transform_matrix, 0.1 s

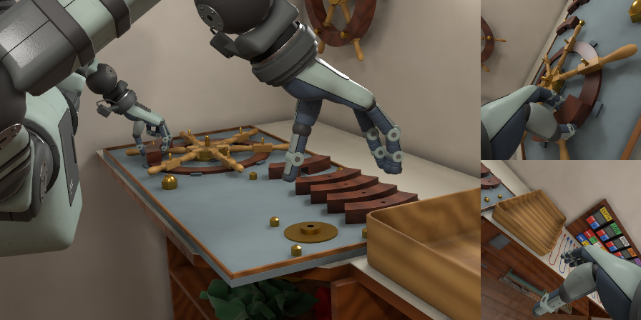R 441 -410 241, 0 1 -100, 100 7 0, 81, tips 13 -10 103, 18 89 104, 3 90 105, -11 90 102. L 251 517 42, 1 7 -100, -100 1 -1, 29, tips 12 -18 104, 20 -59 105, 5 -60 105, -8 -35 47. Base. Camera 267 -1051 438, 11 96 -27, 99 -14 -7
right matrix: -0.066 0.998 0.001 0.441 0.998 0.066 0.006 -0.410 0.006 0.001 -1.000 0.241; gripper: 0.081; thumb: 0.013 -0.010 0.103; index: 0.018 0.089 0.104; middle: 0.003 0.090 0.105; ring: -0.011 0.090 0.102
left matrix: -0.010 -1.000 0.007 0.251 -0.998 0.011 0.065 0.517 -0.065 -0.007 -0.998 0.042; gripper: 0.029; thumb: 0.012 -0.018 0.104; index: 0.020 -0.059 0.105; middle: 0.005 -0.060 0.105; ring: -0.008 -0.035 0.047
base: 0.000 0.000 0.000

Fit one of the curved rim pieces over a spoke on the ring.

right matrix: -0.066 0.998 0.001 0.441 0.998 0.066 0.007 -0.410 0.007 0.001 -1.000 0.241
left matrix: -0.010 -1.000 0.008 0.250 -0.998 0.011 0.066 0.517 -0.066 -0.007 -0.998 0.040; gripper: 0.016; thumb: 0.012 -0.019 0.104; index: 0.020 -0.058 0.105; middle: 0.005 -0.059 0.105
